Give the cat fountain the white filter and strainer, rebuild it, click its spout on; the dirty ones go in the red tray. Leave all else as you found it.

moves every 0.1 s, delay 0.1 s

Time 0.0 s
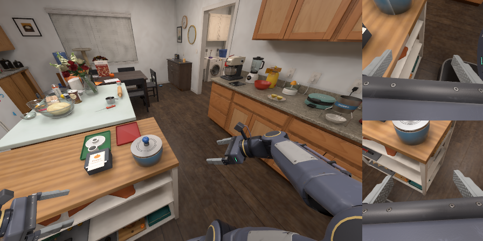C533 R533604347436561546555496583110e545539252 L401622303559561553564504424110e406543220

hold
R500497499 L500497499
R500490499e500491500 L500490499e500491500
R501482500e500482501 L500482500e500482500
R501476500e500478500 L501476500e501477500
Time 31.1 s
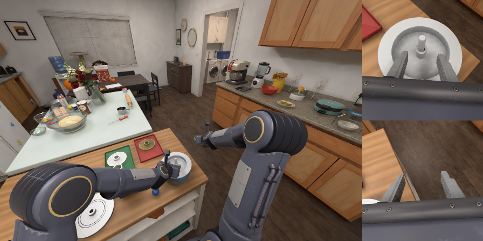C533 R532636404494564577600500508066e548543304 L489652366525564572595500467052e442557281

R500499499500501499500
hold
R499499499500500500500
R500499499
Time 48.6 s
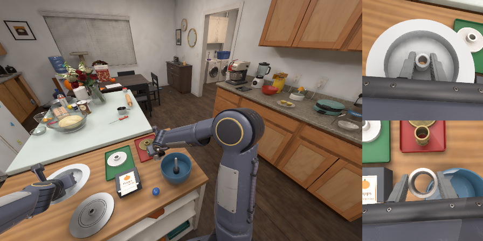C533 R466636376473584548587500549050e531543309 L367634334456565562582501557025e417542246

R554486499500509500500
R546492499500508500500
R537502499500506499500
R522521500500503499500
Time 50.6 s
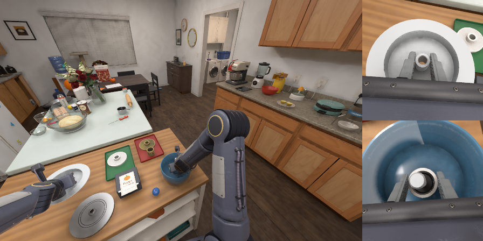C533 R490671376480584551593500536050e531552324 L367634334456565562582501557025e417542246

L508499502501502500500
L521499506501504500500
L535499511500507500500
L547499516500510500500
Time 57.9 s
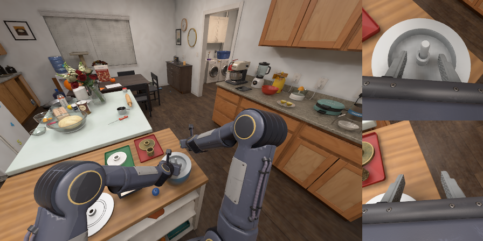C533 R501643401482565574597500524066e544548314 L488656369523565573595500469056e439561285

R445510495500491500500 L468487464500493500500
R444511494500491500500 L459497465500490500500
R445510495500491500500 L455503467500488500500
R446510494500491500500 L455503467500488500500e479491483
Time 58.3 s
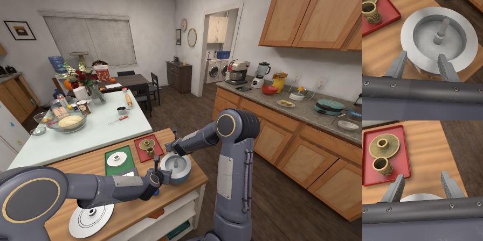C533 R481647400473565571594500535066e537551321 L475653356515565575598500480056e431555278

R446510494500491500500 L456503466500488500500
R446510494500491500500 L455503466499488500500
R446510494500491500500e466514511 L455503467499487500500
R446510494501491500500e464515509 L455503467500487500500
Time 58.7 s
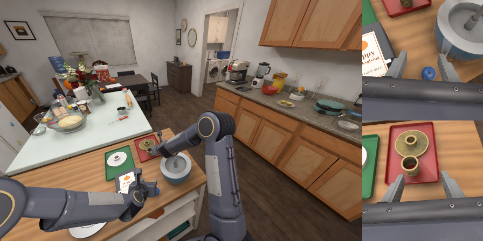C533 R455653399463565566587500549066e521558329 L453654341500565576600499500056e420551269

R446510494500492500500 L455504466500487500500
R446511494500492500500 L455504467499488500500
R447510494500491500500 L456503467499488501500
R447511494500491501500 L456503466500487501500
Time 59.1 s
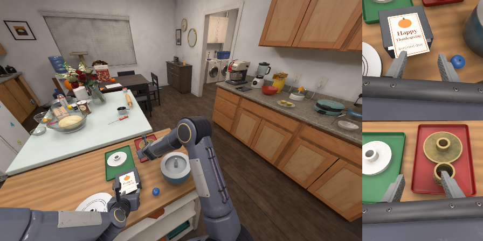C533 R431658397456566561580499559066e505565331 L434656327487565574598500518056e412549260

R448510495500491501500 L457503466500487500500
R448511495500492500500 L457503467499488500500e488496478
R450509494500492500500e457521487 L458503469499489500500e489497479
R452508494501492500500e477528504 L460504472500489500500e488500482
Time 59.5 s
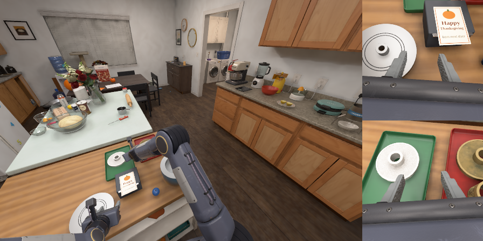C533 R411663396449566555574500568066e491571329 L417657315475566571594500534056e407548253

R458507497500493500500e493533519 L459509479500489500500
R467507498499495500500e499532520 L458516489500491501500
R478504498500496501500 L462520499500493501500
R491502499 L474519508499496500500
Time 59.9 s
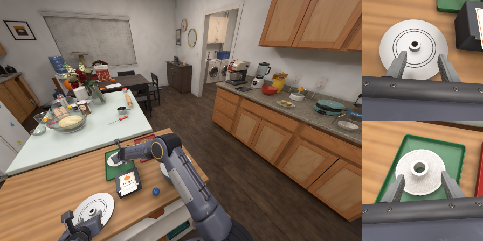C533 R394666394444566550567500574066e485583334 L399663308465566567588500547056e400550249

L486513510
L496506505
hold
hold
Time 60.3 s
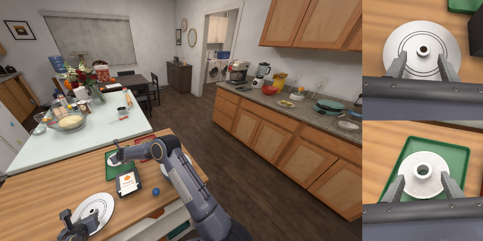C533 R392666394443565550566500575066e485586334 L393667311464566565587500549056e396555253

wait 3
R502499500 L502498501
R503499500 L503498501
hold
hold
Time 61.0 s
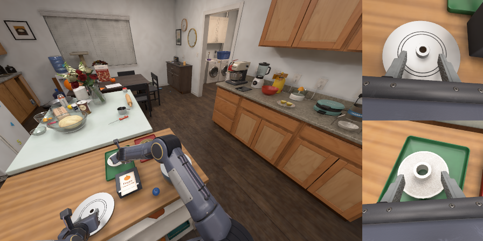C533 R393666395443565550566500575066e485585334 L394667312464566565587500549056e396555254

hold
R493504505
R486510511
R484517514
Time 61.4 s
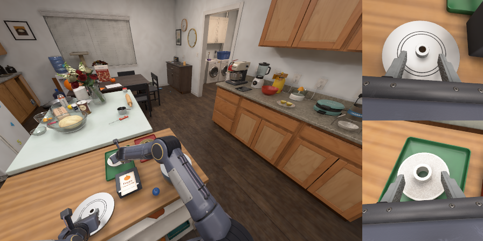C533 R390669397443566550566500575066e484591337 L394667312464566565587500549056e396555254

R485518513500500500460
R492513508500500500460
R498506502500500500460
R501501499
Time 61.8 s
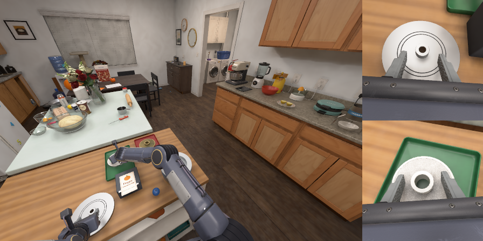C533 R386674401444566550566500575059e482602339 L394667312464566565587500549056e396555254

R501501499500500500460
R501499499501500500460
hold
hold
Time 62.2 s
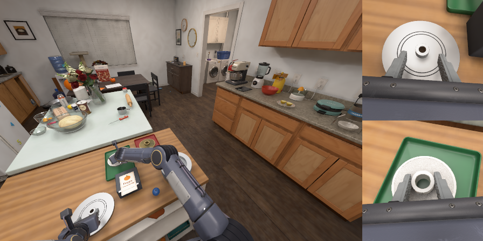C533 R385675401444566550566499575040e482603339 L394667312464566565587500549056e396555254

hold
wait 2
R502487499
R504473499
R514465496500501501500
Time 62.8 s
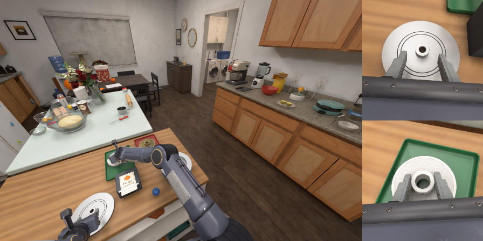C533 R386672401444566550566499575040e482601339 L394667312464566565587500549056e396555254

R527467493500503501500
R540474490500505500500
R549481488500507500500
R555484488500507500500e511448470
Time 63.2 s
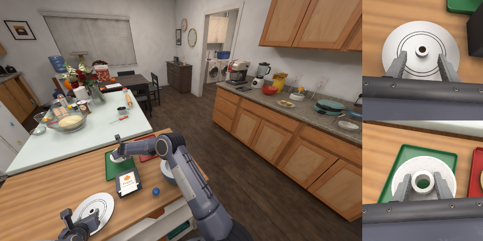C533 R398659398446565553570500571040e489584336 L394667312464566565587500549056e396555254

R555485487499507499500e511456470
R556485487499508499500e521463480
R556486487500508500500e535470492
R556486488500508500500e542475497
